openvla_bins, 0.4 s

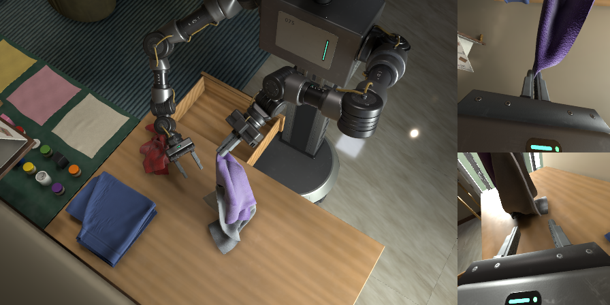R -140 72 1708, 52 85 -4, -83 50 -24, 58. L -21 -4 1309, -70 70 12, 62 69 -37, 4. Base. Camera 2482, -3 -45 -89

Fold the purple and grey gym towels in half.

141 161 124 136 116 117 127 128 128 128 128 128 128 7 128 128 128
